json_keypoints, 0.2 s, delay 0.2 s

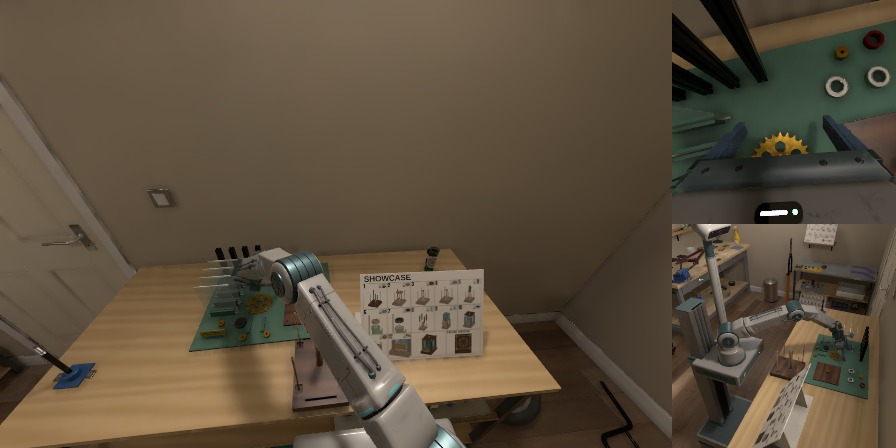R 697 393 61, 49 -5 -87, -12 -99 0, 110. Base. Camera 12 143 810, 83 -7 -55, -9 -100 0
{"arm": {"points": [637.4, 399.7, 165.6, 704.1, 457.9, 61.6, 689.1, 328.8, 61.0]}, "base": [0.0, 0.0, 0.000]}

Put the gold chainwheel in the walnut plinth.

{"arm": {"points": [631.0, 392.2, 173.4, 687.4, 460.3, 69.4, 693.4, 330.4, 68.9]}}
